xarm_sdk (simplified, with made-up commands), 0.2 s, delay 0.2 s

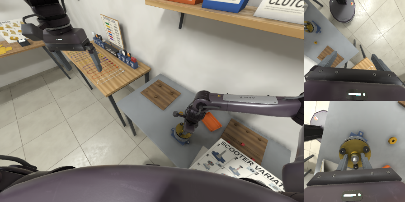R 390 -192 131, 0 0 -100, 98 -20 0, 39. L 449 280 530, 0 0 -100, 0 100 0, 110. Base. Camera 130 4 757, 61 3 -79, 6 -100 0
right.set_servo_cartesian([389.6, -192.1, 131.4, -179.8, 0.1, 78.6])
right.set_gripper_position(301)
left.set_servo_cartesian([449.2, 280.1, 529.9, -180.0, -0.1, -180.0])
left.set_gripper_position(850)
base.move(0.0, 0.0, 0.0)

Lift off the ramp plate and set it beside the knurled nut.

right.set_servo_cartesian([389.8, -192.1, 131.7, -180.2, 0.0, 78.6])
right.set_gripper_position(0)
left.set_servo_cartesian([449.6, 280.0, 529.8, -180.0, 0.0, -180.0])
